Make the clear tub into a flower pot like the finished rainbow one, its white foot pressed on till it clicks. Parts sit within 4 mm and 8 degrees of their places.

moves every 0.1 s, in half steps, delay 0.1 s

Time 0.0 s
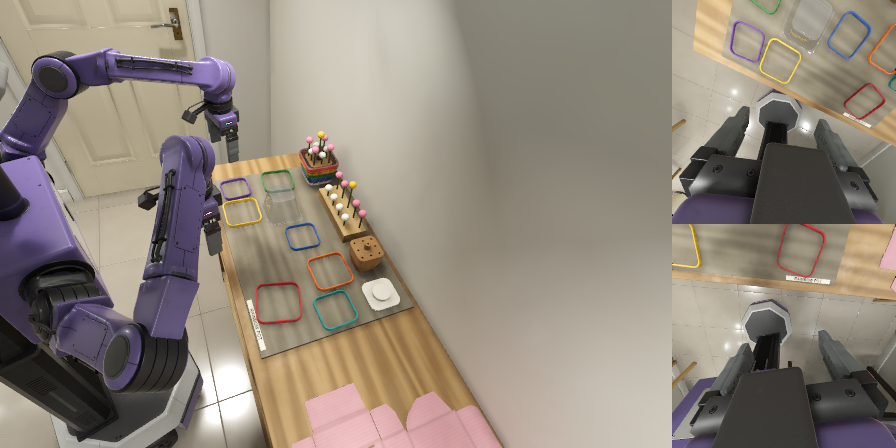C548 R448667381500600500563500422094e450641302 L442670461500600500563500422094e359619451

hold
B505500497
B517500488
B534499476
B548498465
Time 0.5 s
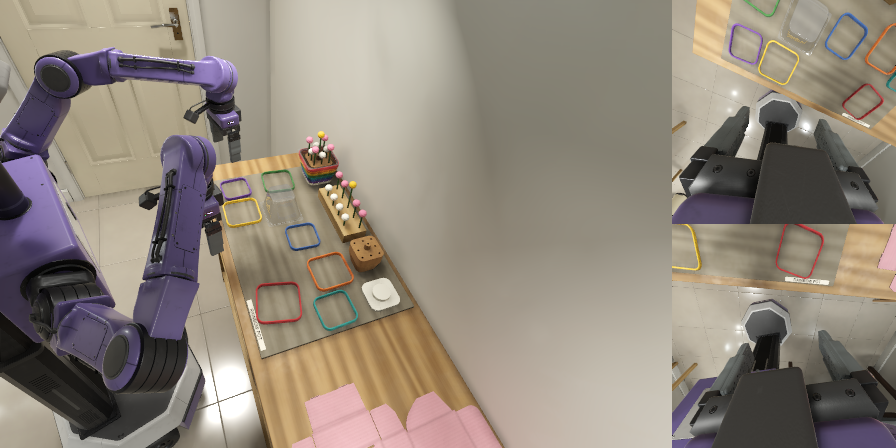C548 R449667380500600500562500422094e451641302 L444669461501600500562500421094e361619452

R513506504 L513508504 B556498459
B558498460
B552498464
B540499471
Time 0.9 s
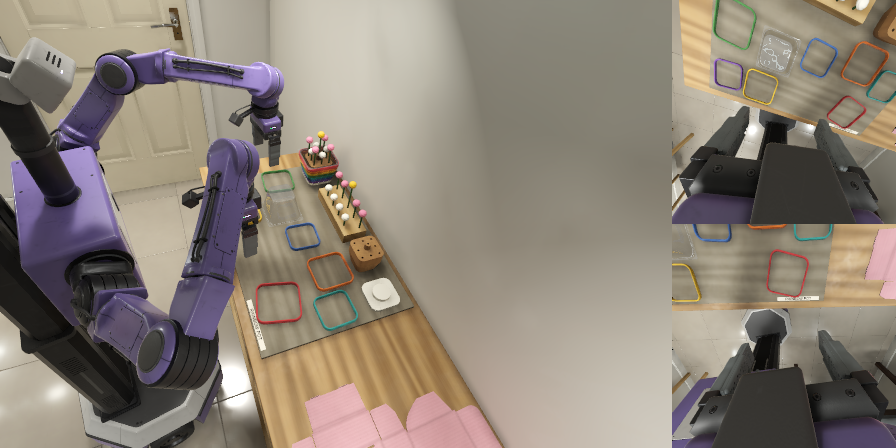C548 R470667382500600500552500415094e460641303 L474670463500600500552500415094e386619462

B523499483
R491496497 L492494499
L490494500
hold
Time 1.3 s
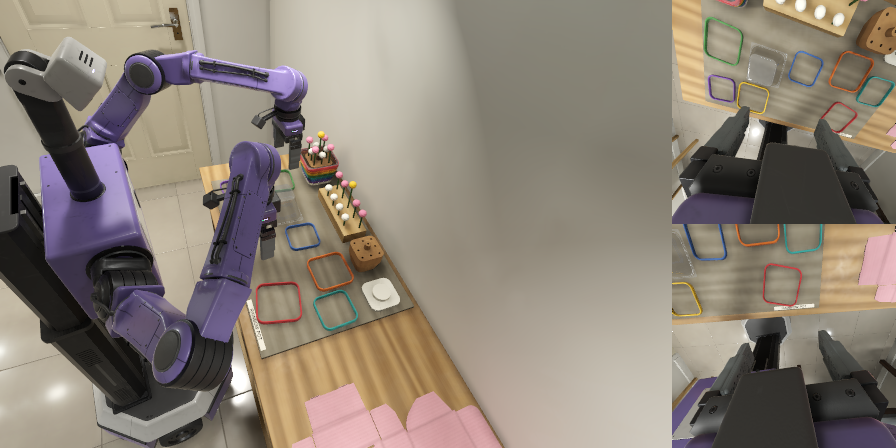C548 R477667382500600500549500413094e465641303 L485670462500600500549500413094e401619466

hold
hold
hold
hold
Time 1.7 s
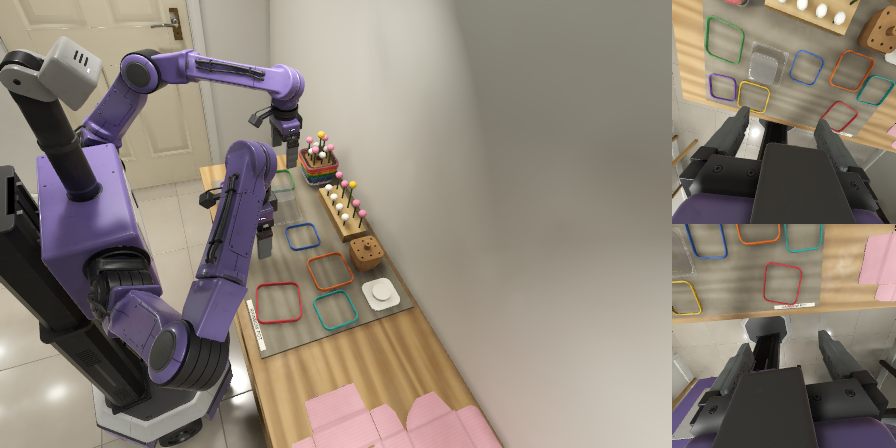C548 R476667382500600500549500413094e464641304 L484669462500600500549500413094e400619466

R496498501
hold
hold
hold
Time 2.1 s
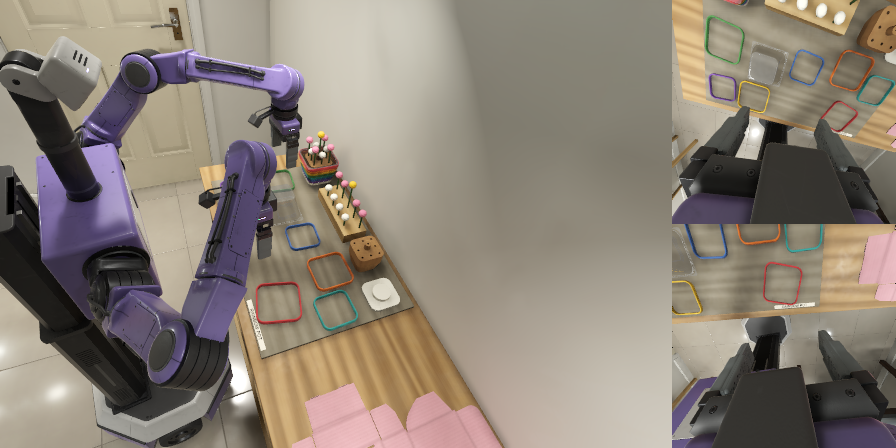C548 R476667382500600500549500413094e464641304 L484669462500600500549500413094e400619466

hold
hold
hold
hold
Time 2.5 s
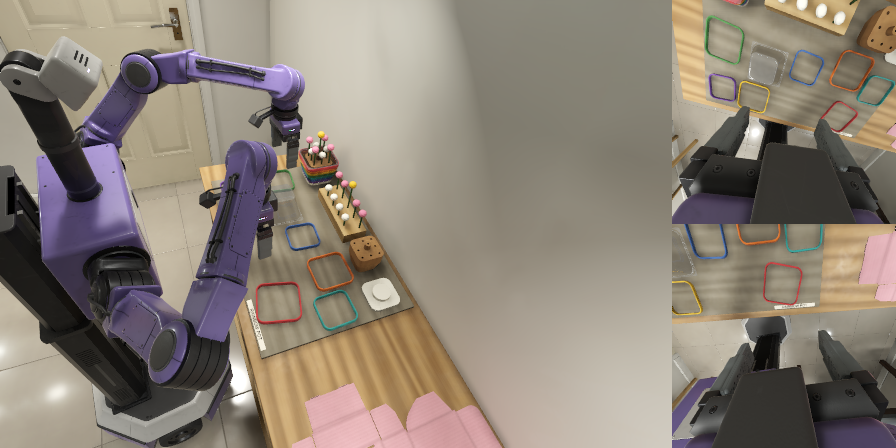C548 R476667382500600500549500413094e464641304 L484669462500600500549500413094e400619466

R500502500e504496497 L500502500e500488502
Re505490495 Le498478502
Re507484493 Le499466504
Re509480491 Le499458504
Re509476491 Le501452506
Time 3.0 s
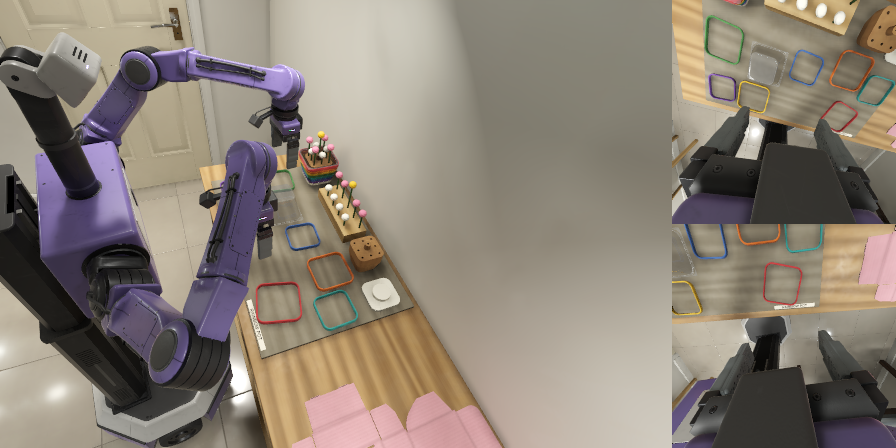C548 R476667382500600500549500413094e465640303 L484670462500600500549500413094e400617466

Re509474491 Le501448506
Re509472491 Le503446506
Re509472491 Le505448505
Re507472491 Le505452505
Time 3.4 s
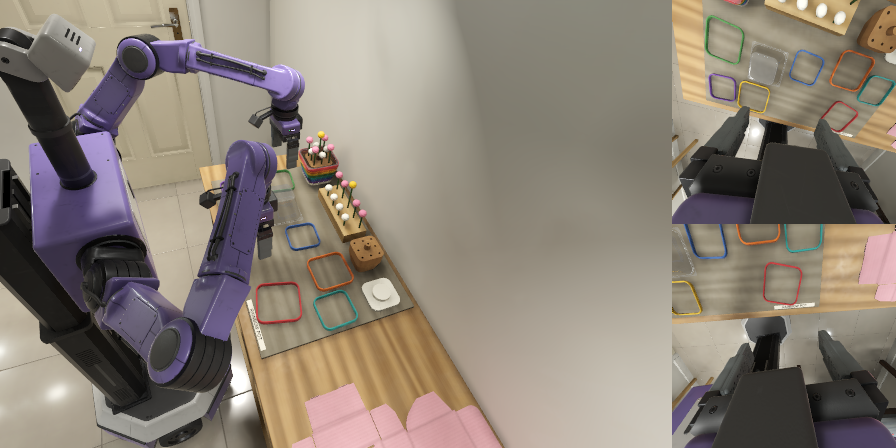C548 R476667382500600500549500413094e466636302 L484670462500600500549500413094e400610467

R500498500e505476493 Le505458503
Re503480495 L500498500e505466503
Le502476502
hold
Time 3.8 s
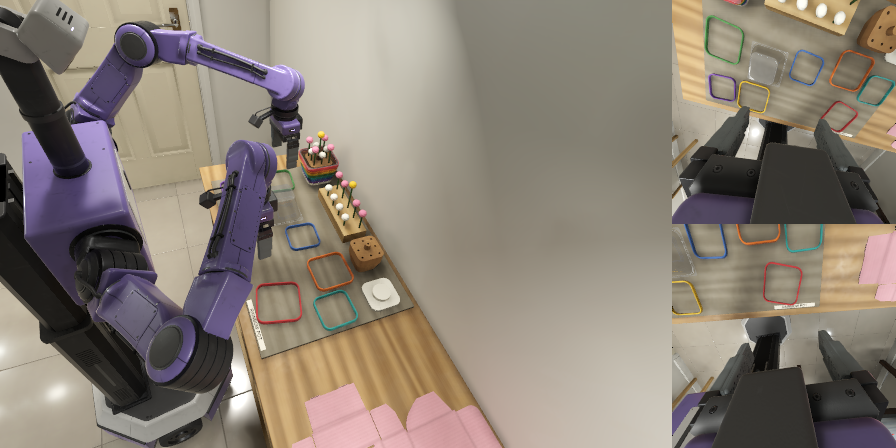C548 R476667382500600500549500413094e467633301 L484670462500600500549500413094e401603468

hold
hold
hold
R507518503500490500460 L486506516
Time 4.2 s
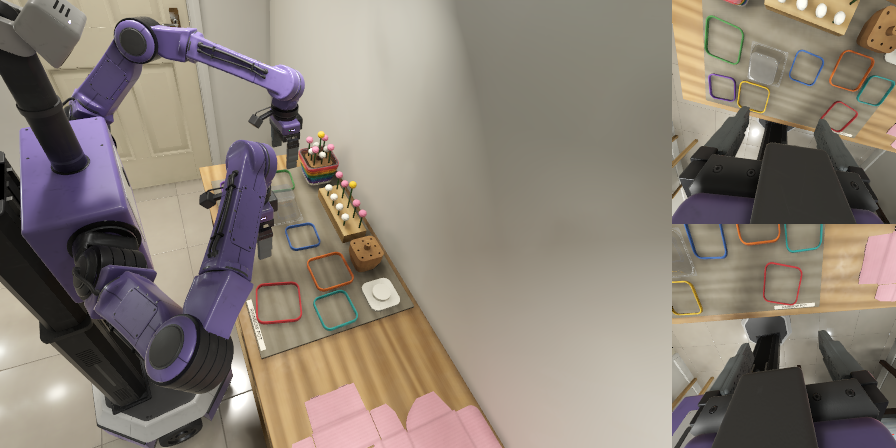C548 R476667382500600500549500413094e467632300 L484670462500600500549500413094e401601468

R515540506500480500460 L473514535
R528572508500464500460 L451528562
R536596512500454500464 L436536583
R545616515500444500500 L423544599
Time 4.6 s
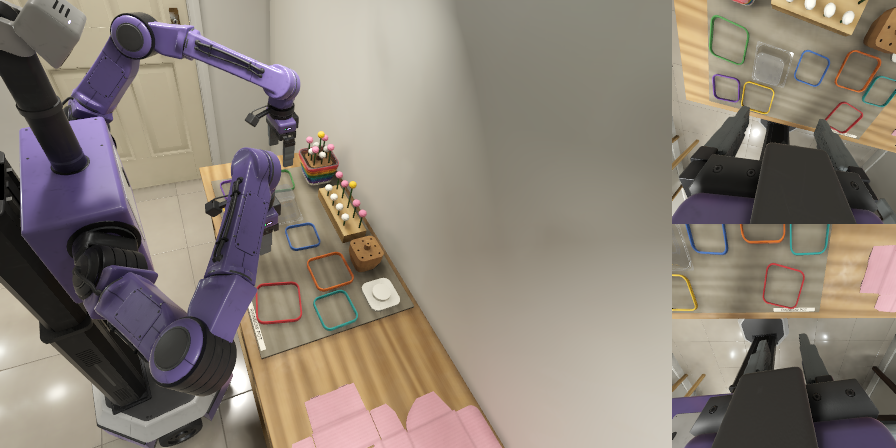C548 R479673382500600500558500418028e468634300 L480672467500600500549500413094e399600470

R549628516500438500500 L414550609
R551636516500434500500 L411552613e432490568
R553638516500432498500 L409554614e432496570
R553640516502430498500 L409554614e434502569
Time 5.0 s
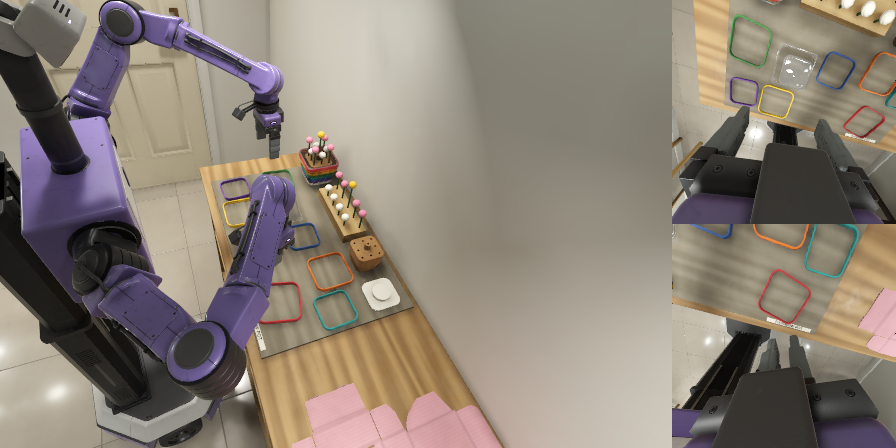C548 R486692385499600500580501440018e472640302 L468679483500600500549500413094e390597479

R555640516502430498500 L409554614
R553640516502430498500e524550523 L409554616
R555640516500430498500e527552532 L409554614
R555640516500430498500 L409554616
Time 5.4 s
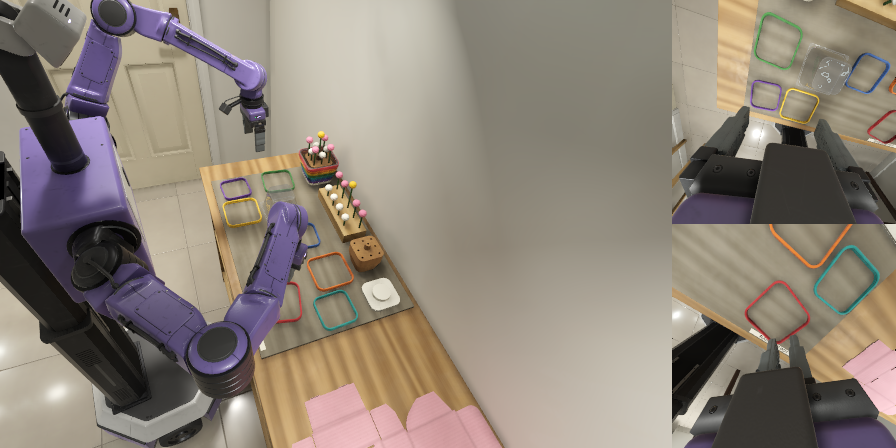C548 R494712387499600500596501471018e475647305 L455687500500600500549500413094e380598489

R553638516500432500500 L409554616
R547632513502440500500 L407554616
R538620512502450500500 L409554614e440532554
R528600508502466498500 L412552609e441534550
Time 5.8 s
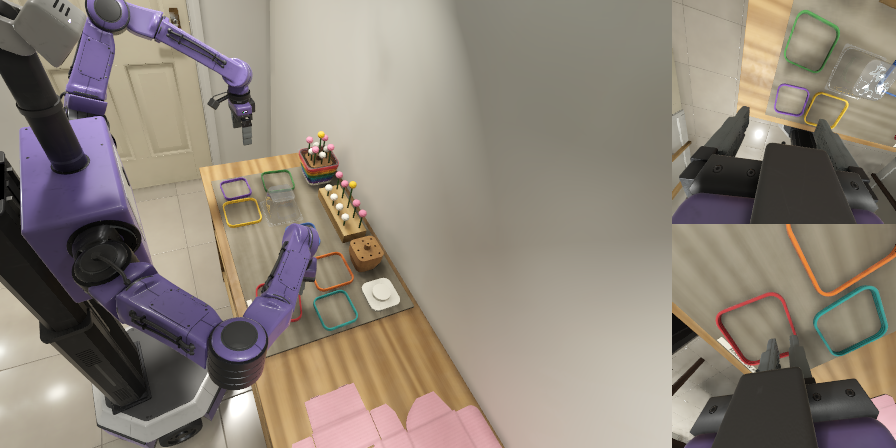C548 R501732389499600499600501504018e480654311 L442695518500600500549499413094e371600498

R517580505502478498500 L419548600e447536547
R509552503 L430540584
L446530565
L466520542
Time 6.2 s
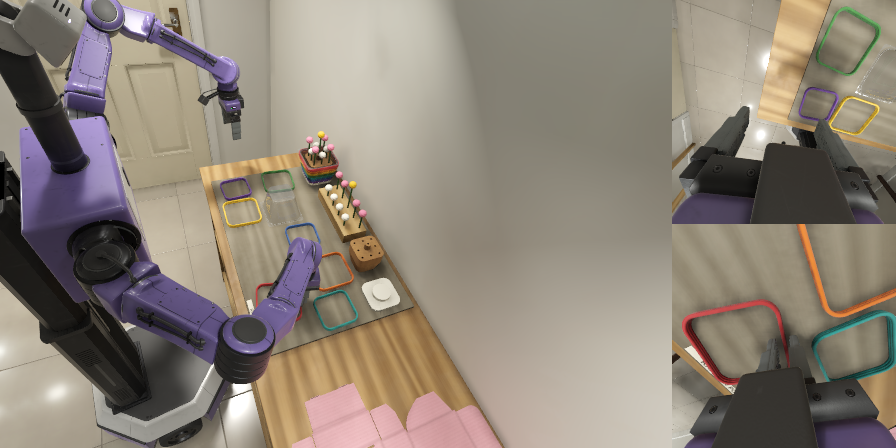C548 R504744390500600500599501516018e482659315 L430702532500600500549499413094e363606505

hold
L493504509
hold
hold
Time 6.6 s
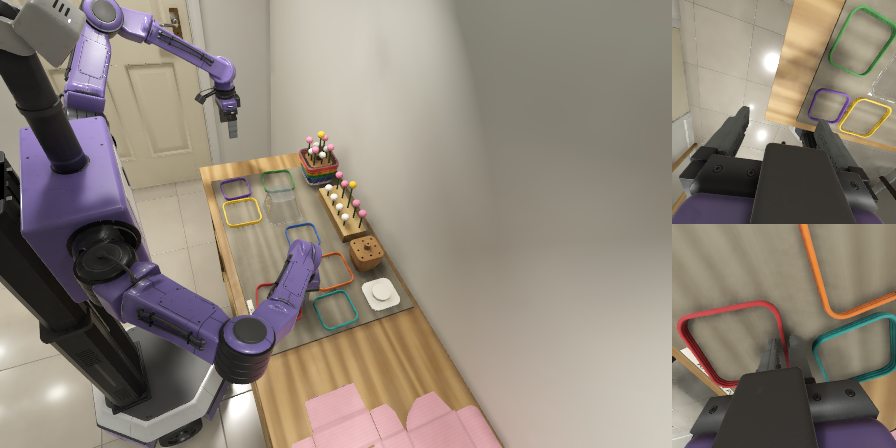C548 R504745390500600500599500517018e482659315 L427704536500600500549500413094e360607507

hold
R500498500500500500482
hold
hold
R500500500
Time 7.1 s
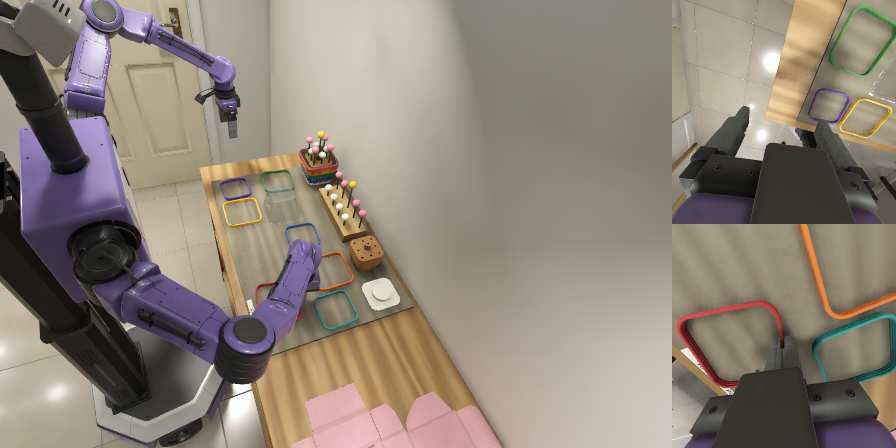C548 R504745390500600500599500517004e482659315 L427704536500600500549500413094e360607507

R500496502
R499480506500504500500
R497458517500510500500
R489442544500524500500e510484523
R481432574500538500500
R474430605500554500500
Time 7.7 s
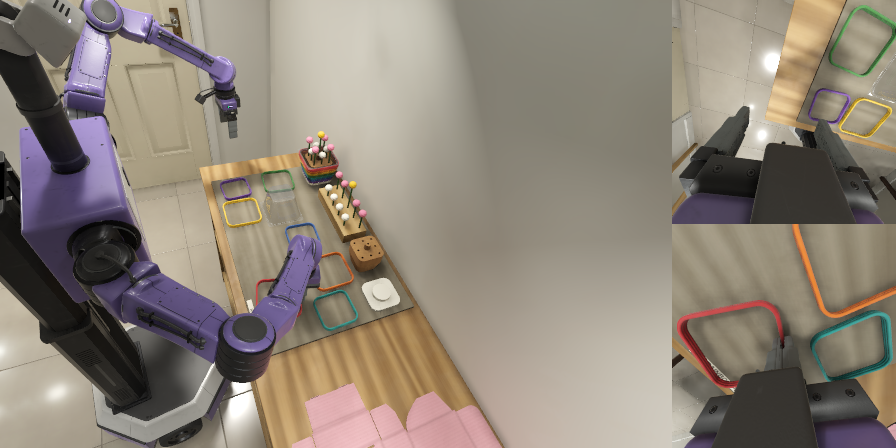C548 R504741392500600500599500513004e482658315 L427704536500600500549500413094e360607507

R471428622500564500500
R468430633500568500500e526456615
R467430635500570500500e519456620
R465430637500570500500e511458622
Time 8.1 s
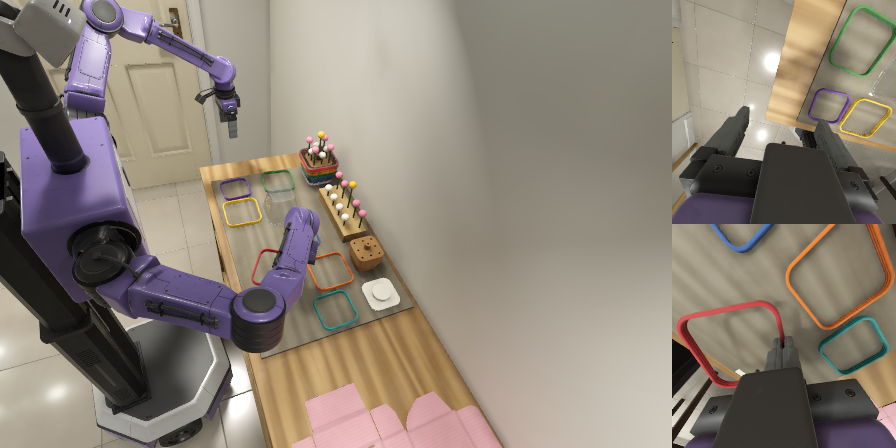C548 R500730408500600500599500484004e486653328 L427704536500600500549500413094e360607507

R465430637500572500500
R466440641502572500500
R464452643502572500500e483464636
R465474647502572500500e474480640
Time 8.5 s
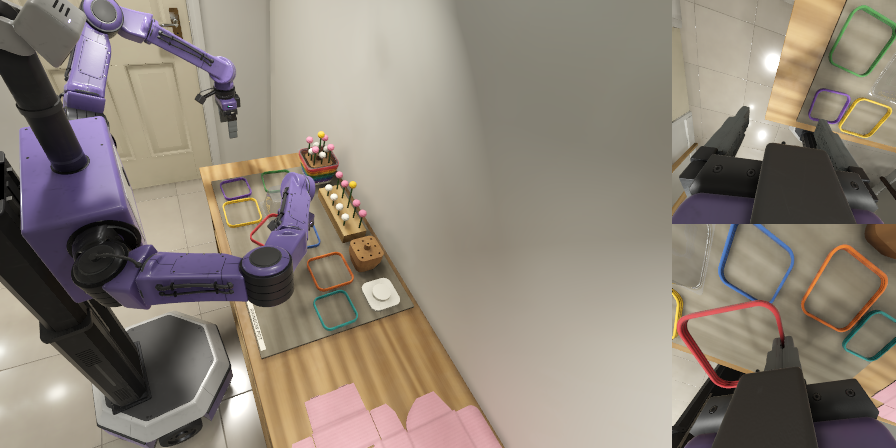C548 R496720428500600499587500450004e488646347 L427704536500600500549500413094e360607507

R465494647502572500500e464494643
R464508643502568500500e456506641
R466516633502564500500e448512634
R471514612502552500500e451518611
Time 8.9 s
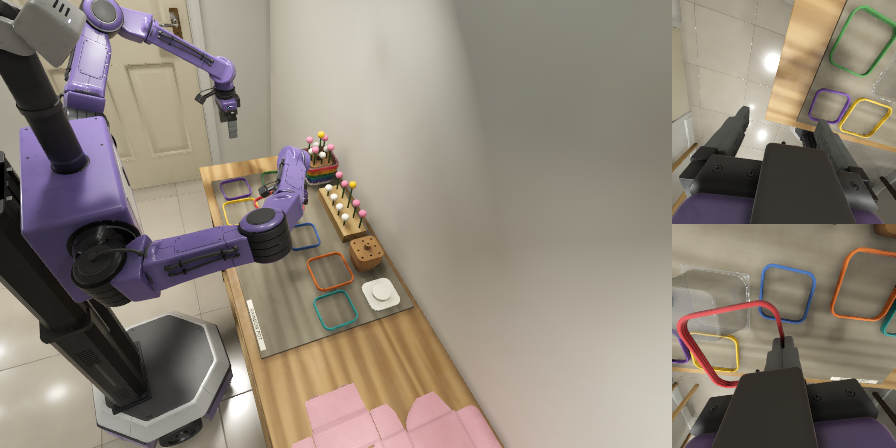C548 R491718450500600499563500422004e483643368 L427704536500600500549500413094e360607507

R478512589502542500500
R486508555502526500500
hold
R500502510
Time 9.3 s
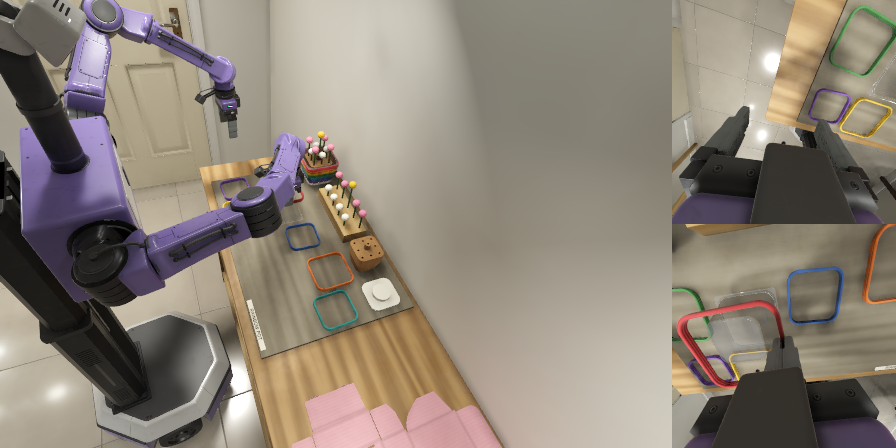C548 R487719464500600499544500410004e477646384 L427704537500600500549500413094e360607507

hold
hold
hold
R503514495
R506530489502502498500
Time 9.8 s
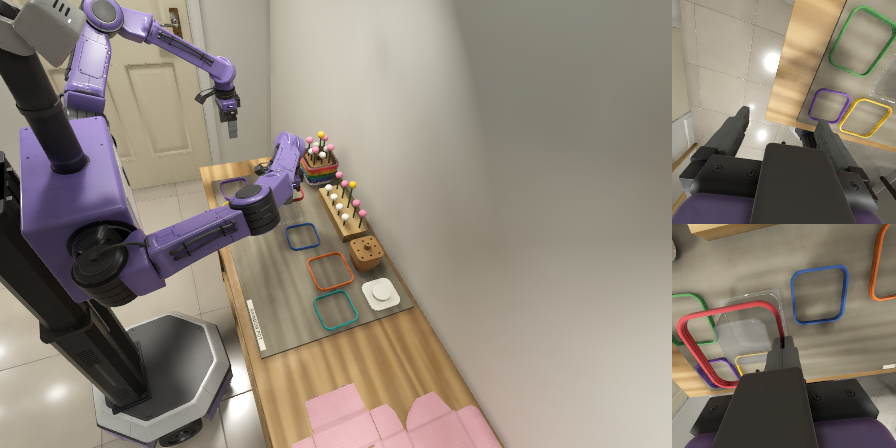C548 R487720466500600500540500408004e476646385 L427704536500600500549500413094e360607507

R506554489
R505570491
R501576496e501544508
R500574498
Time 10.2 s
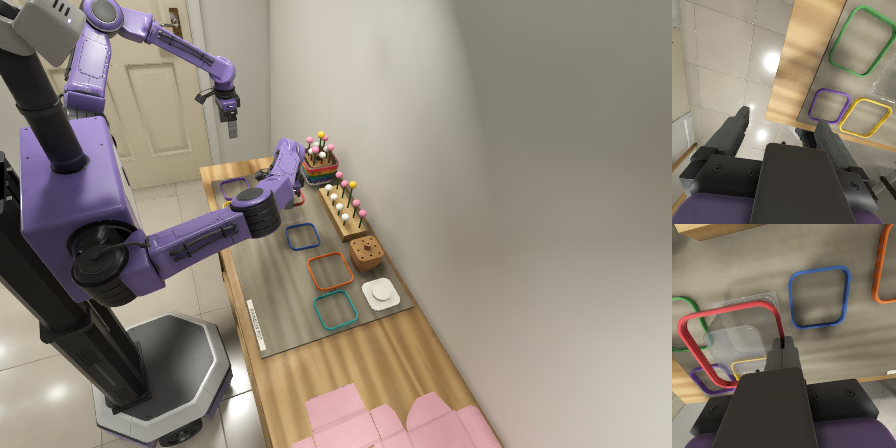C548 R488726465500600501539500408004e477648384 L427704536500600500549500413094e360607507

R500564500
R500550500
R500534500
hold
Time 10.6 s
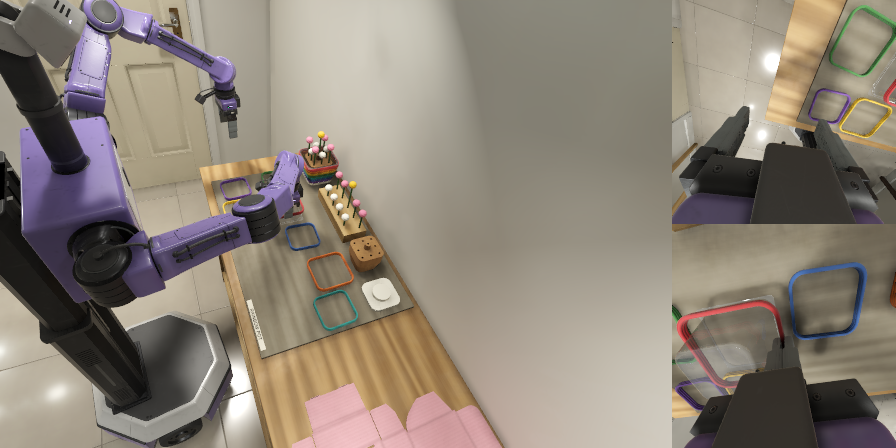C548 R488736465501600501539500408004e476654385 L427704536500600500549500413094e360608507

hold
hold
hold
hold
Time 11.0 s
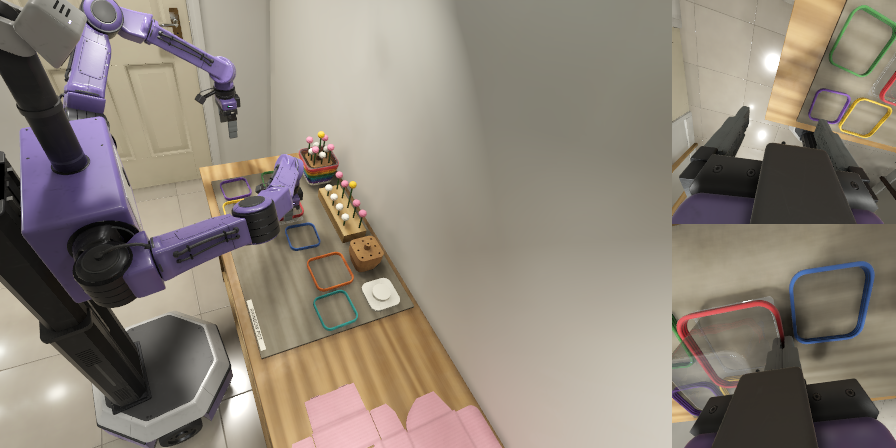C548 R488738465501600501539500408004e476655386 L427704536500600500549500413094e360608507

R500500498500500500510
hold
hold
hold
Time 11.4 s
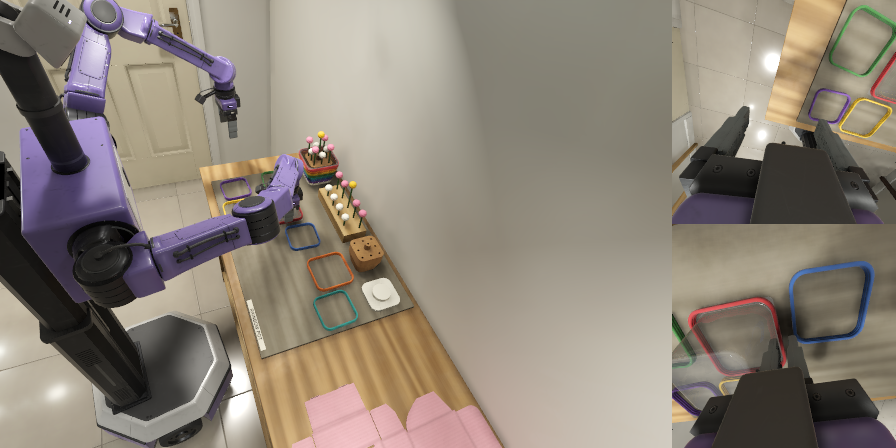C548 R487738465501600501539500408014e476655386 L427704536500600500549500413094e360608507

R502490498
R505472493
R519458479
R542454457e527474455
R565458435498498500500e534478436
